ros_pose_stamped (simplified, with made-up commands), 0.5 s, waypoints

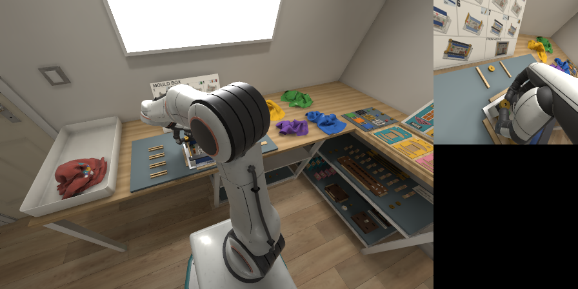R 612 88 83, 0 1 -100, 49 -87 -1, 8, tips 25 45 154, 25 86 156, 9 64 89, -15 61 80, -31 60 72. Base. Camera 16 130 669, 64 -23 -74, -34 -94 0
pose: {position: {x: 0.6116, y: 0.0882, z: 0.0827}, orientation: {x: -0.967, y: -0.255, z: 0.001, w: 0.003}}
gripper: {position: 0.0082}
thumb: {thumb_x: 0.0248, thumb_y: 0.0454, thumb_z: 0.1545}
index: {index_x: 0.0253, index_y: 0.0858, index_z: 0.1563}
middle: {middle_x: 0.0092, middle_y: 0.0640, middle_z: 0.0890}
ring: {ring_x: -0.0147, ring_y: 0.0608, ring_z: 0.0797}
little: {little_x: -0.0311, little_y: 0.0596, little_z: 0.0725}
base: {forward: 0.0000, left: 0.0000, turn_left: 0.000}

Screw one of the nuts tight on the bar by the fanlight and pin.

pose: {position: {x: 0.6111, y: 0.0931, z: 0.0814}, orientation: {x: -0.963, y: 0.269, z: 0.003, w: 0.001}}
gripper: {position: 0.0000}
thumb: {thumb_x: 0.0256, thumb_y: 0.0510, thumb_z: 0.1523}
index: {index_x: 0.0263, index_y: 0.0800, index_z: 0.1538}
middle: {middle_x: 0.0092, middle_y: 0.0641, middle_z: 0.0896}
ring: {ring_x: -0.0141, ring_y: 0.0611, ring_z: 0.0799}
little: {little_x: -0.0303, little_y: 0.0598, little_z: 0.0727}
base: {forward: 0.0003, left: 0.0001, turn_left: 0.000}
